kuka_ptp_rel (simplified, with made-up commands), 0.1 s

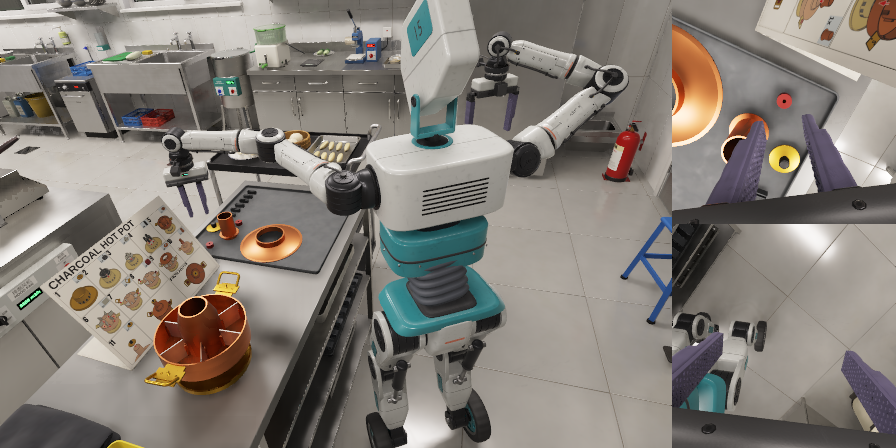R joints -16 115 54 118 -50 106 -131, 299 -309 329, 0 0 -100, 0 -100 0, 128. L joints 99 24 88 47 83 94 109, 436 662 162, 0 0 -100, -1 100 0, 40. Torso joints 378. Base. Camera -797 431 859, 81 -15 -57, -24 -97 -8

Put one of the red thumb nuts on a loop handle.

R: PTP_REL {A1 -0.02, A2 0.06, A3 0.01, A4 -0.02, A5 0.02, A6 -0.02, A7 0.01}
L: PTP_REL {A1 -0.80, A2 -0.14, A3 0.54, A4 0.45, A5 0.37, A6 -0.67, A7 -0.21}
